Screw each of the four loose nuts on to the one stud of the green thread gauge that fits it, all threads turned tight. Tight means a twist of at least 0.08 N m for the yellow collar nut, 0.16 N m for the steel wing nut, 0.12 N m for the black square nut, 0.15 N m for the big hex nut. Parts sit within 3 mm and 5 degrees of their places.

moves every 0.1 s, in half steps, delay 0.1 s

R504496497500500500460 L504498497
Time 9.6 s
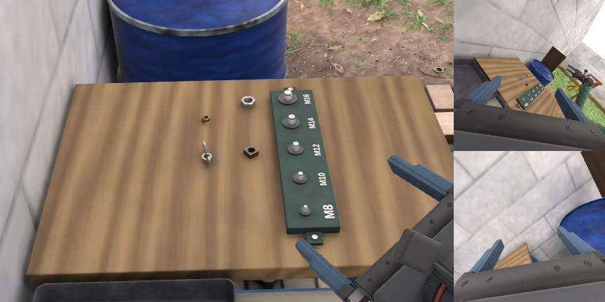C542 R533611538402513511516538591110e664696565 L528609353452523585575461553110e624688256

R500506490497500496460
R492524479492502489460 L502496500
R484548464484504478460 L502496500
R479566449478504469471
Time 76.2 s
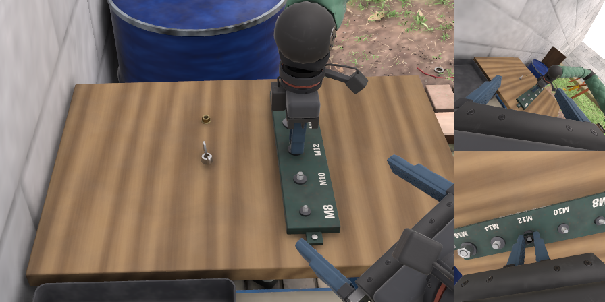C542 R526674445501600500482500402018e582591555 L528609353452523585575461553110e624688256

R502496498500612502500
R502496498500608502500e493494493
R502496500500582500500
R502496500500554500516
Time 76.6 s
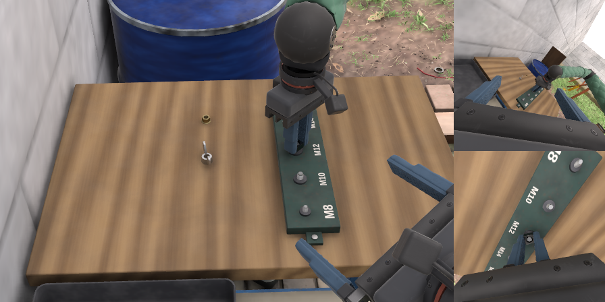C542 R526674445500600500420500440018e582590555 L528609353452523585575461553110e624688256

R502496500500526502500
hold
R502496500500500500500
R502496500500492500500
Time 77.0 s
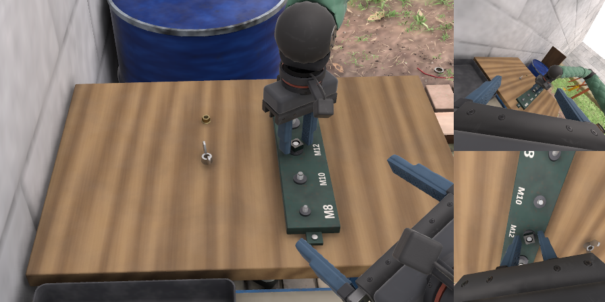C542 R526673445500600500414500450034e582590555 L528609353452523585575461553110e623688256

R502498498500454500500e490498492
R502498498500412500500
R502496500500390500500e490502492
R504496499500390500500
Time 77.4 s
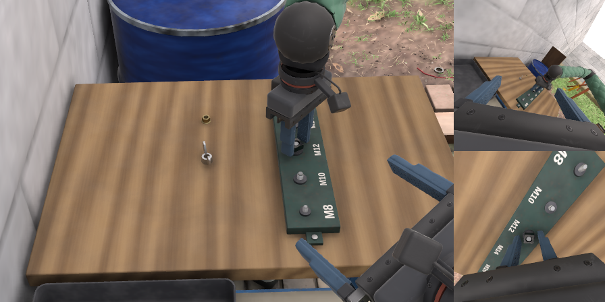C542 R526673445500600499461500408034e582591555 L528609353452523585575461553110e624688256

R504494497500388500500e490502492
R502498500500388500500
R502496500500390500500e490504492
R502496500500390500500
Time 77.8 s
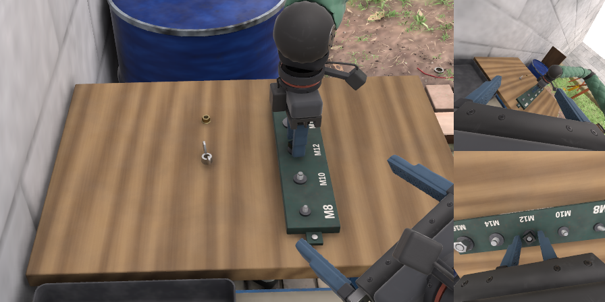C542 R526674445501600500532499405034e582592556 L528609353452523585575461553110e623688256

R502496498500388502500e490500492
R502498498500390502500
R504496497500390500500
R504498499502390500500e488504490
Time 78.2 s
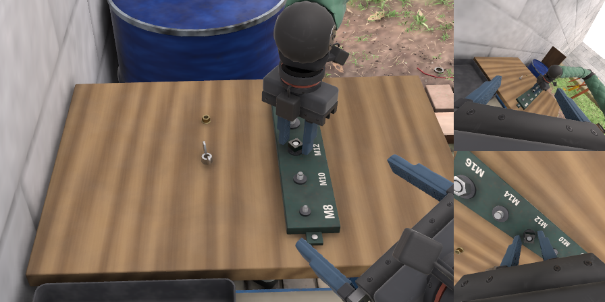C542 R526673445501600500595499469034e582593556 L528609353452523585575461553110e623688256

R502498500500388500500
R502496500500388500500e490502492
R502496500500390500500
R502494500500388502500e490504490
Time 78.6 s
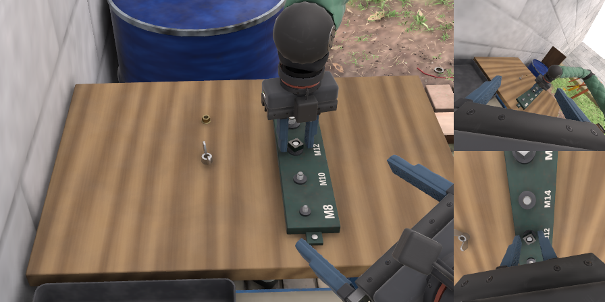C542 R526673445500600500587500550034e582593556 L528609353452523585575461553110e624688256

R502496500500390502500
R504498499500390500500e490502490
R504498497500390500500
R502496498500390500500e490502492
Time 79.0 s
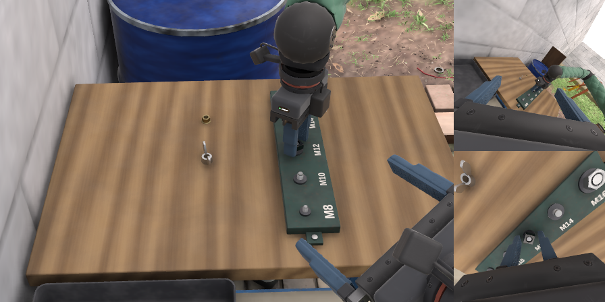C542 R526673445500600500522500598034e582594556 L528609353452523585575461553110e623688256

R502496500500388500500
R502496500500396500500e490506492
R502498500500420500500
R502496498500446500500
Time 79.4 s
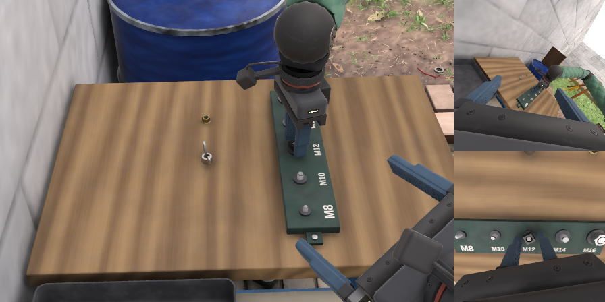C542 R526673445500600500456500590034e582595556 L528609353452523585575461553110e623688256

R504496497500474500500
hold
hold
R502496500500500500466
hold
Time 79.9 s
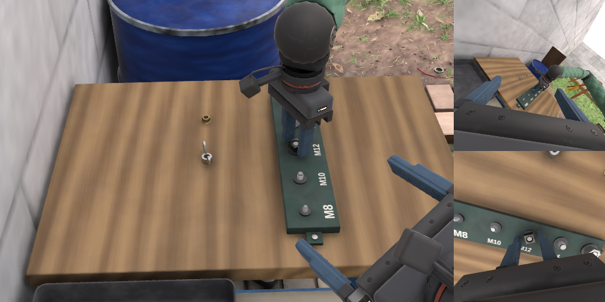C542 R526673445500600500449500586034e582595556 L528609353452523585575461553110e623688256

hold
hold
hold
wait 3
R502498500500546502500e493494493
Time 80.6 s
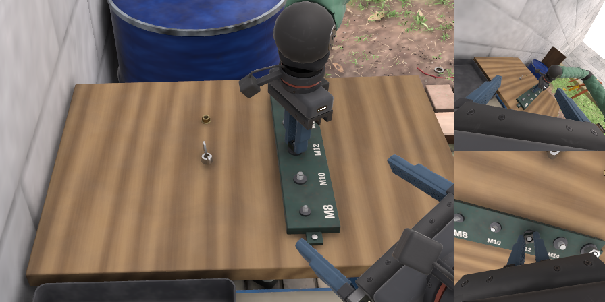C542 R526673445500600500449500586018e582595556 L528609353452523585575461553110e623688256

R502498500500594502500
R502498500500610500500e490492488
R502498500500610500500
R502498498500612500500
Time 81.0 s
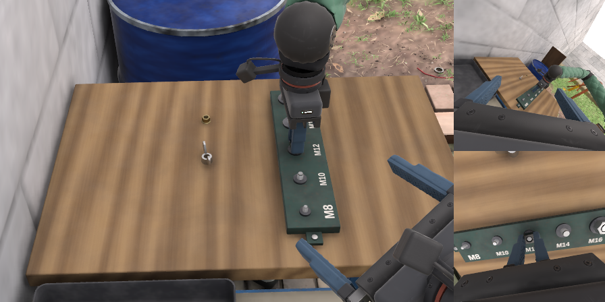C542 R526673445500600500520500598018e582594556 L528609353452523585575461553110e623688256

R502498500500614500500e490498490
R502498500500610500500
R502498500500610500500e490496490
R502498500500614500500
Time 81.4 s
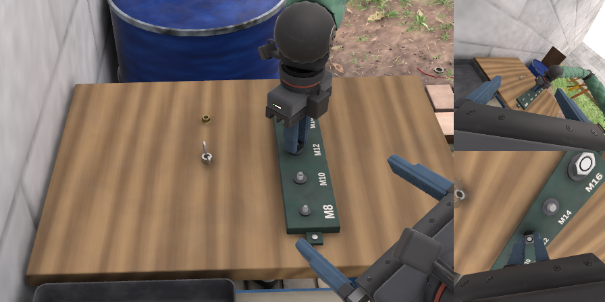C542 R526673445500600500580500560018e582593556 L528609353452523585575461553110e624688256

R502498498502614500500e488496488
R502498498502610500500
R502498498500610500500e490496490
R502498500500610500500
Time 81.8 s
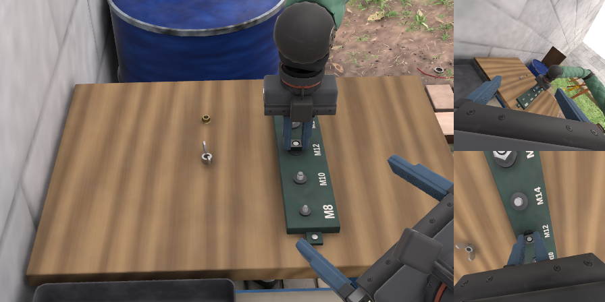C542 R526674445500600500598500479018e582593556 L528609353452523585575461553110e623688256

R502498500500608500500e492492491
R502498498500592500500
R502498498500568500516
R502498498500536500500
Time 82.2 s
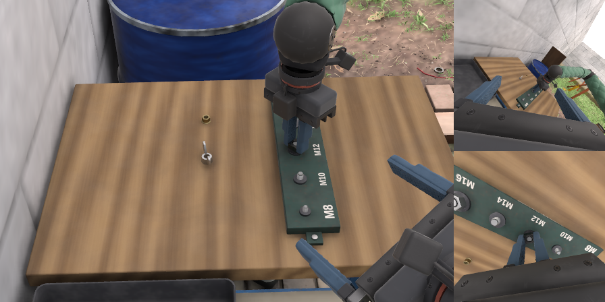C542 R526674445500600500559500419018e582592556 L528609353452523585575461553110e623688256

hold
hold
R504496499500492500500
R504496499500454500500
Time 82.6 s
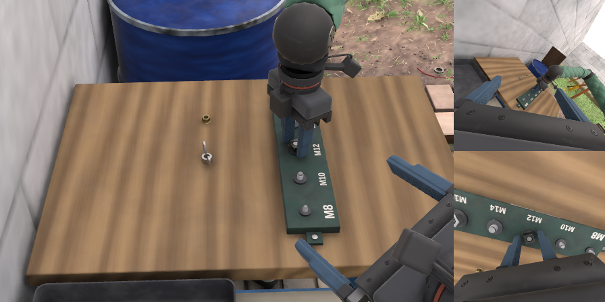C542 R526674445501600500553499415034e582592556 L528609353452523585575461553110e623688256

R502496500500412502500e490498490
R502496500500392502500
R502496498500390500500
R504498499500388500500e490506492
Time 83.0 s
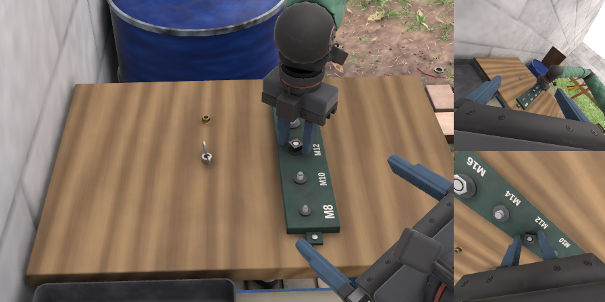C542 R526674445500600500592500461034e582593556 L528609353452523585575461553110e624688256

R502496500500388500500
R502494500500390500500e490502492
R502496498500390500500
R502496498500388502500e490504492
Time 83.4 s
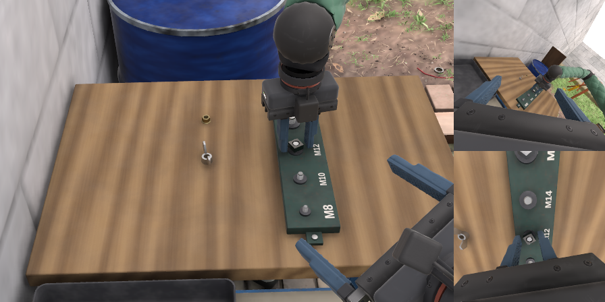C542 R526674445501600500590500543034e582594556 L528609353452523585575461553110e624688256

R502498500500390500500
R504498499500386500500e490502490
R504498499500390500500
R502496498500388502500e490504492
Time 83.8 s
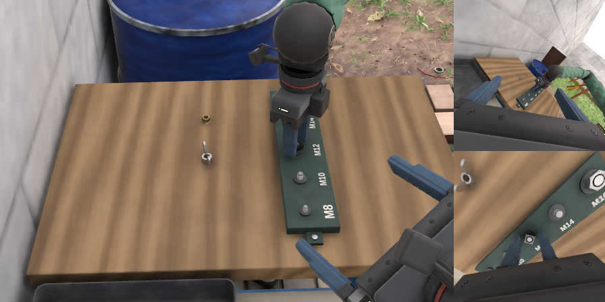C542 R526674445500600500530500595034e582594556 L528609353452523585575461553110e623688256

R502496500500392500500
R502496498500408500500e490502492
R502496498500430500500
R502496498500464500500
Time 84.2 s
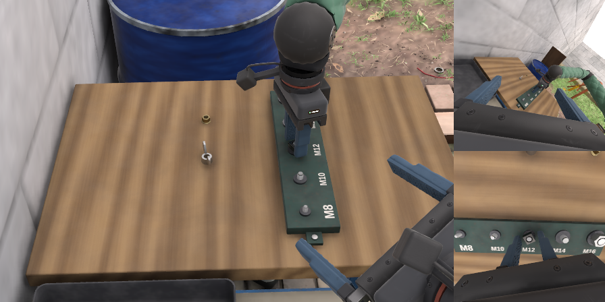C542 R526674445500600500458500591034e582595556 L528609353452523585575461553110e624688256

R504496499500488500500
hold
R502496500500500500466
hold
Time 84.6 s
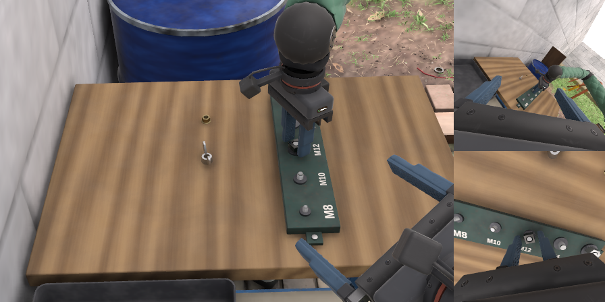C542 R526674445500600500449500586034e582595556 L528609353452523585575461553110e623688256

hold
hold
hold
hold
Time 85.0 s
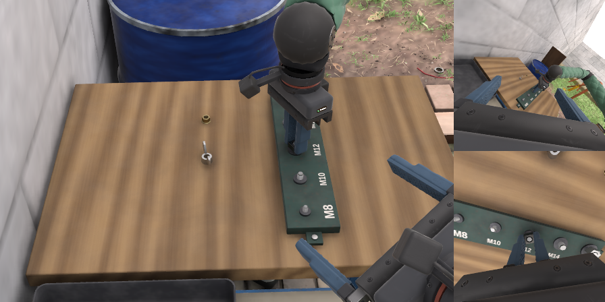C542 R526674445500600500449500586018e582595556 L528609353452523585575461553110e624688256

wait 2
R502498500500546502500e493496493
R502498500500594502500
R502498500500612500500e490498490
R502498500500612500500
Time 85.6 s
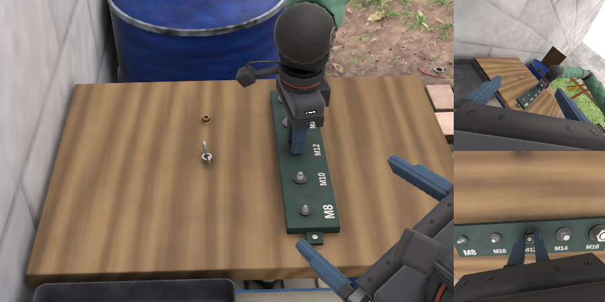C542 R526674445500600500501500600018e582594556 L528609353452523585575461553110e623688256

R502498500500610500500e490496490
R504498499500612500500
R504498497502612500500e488496488
R502498498500614500500
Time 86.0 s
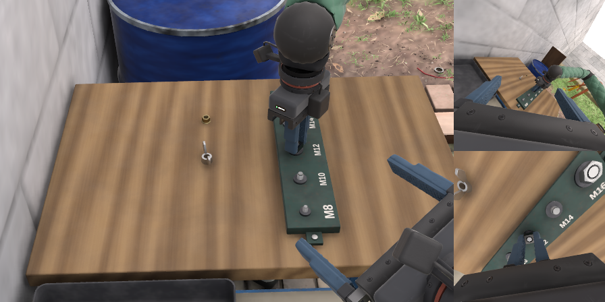C542 R526674445500600500574500567018e582594556 L528609353452523585575461553110e624688256

R502498498500614500500e490496490
R502498500500614500500
R502498498500612500500e490494490
R502498498500610500500
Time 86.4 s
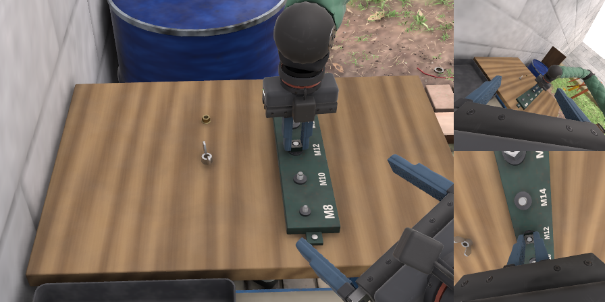C542 R526674445500600500598500480018e582593556 L528609353452523585575461553110e624688256

R502498498500610500500e490496490
R502498498500610500500
R502498498500590500500
R502498498500566500516e490496490
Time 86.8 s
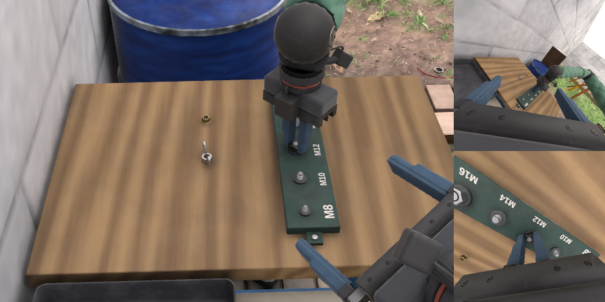C542 R526674445500600500564499423018e582593556 L528609353452523585575461553110e624688256

R502498498500538500500
hold
hold
R502496500500492500500
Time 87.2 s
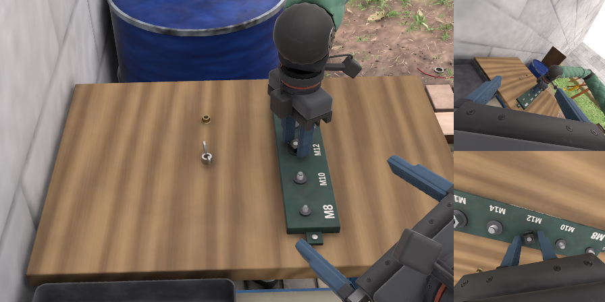C542 R526674445501600500551499414034e582592555 L528609353452523585575460553110e624688256

R504496499500454502500
R504496499500412502500e490504490
R502496500500392500500
R502496498500390500500e490500492
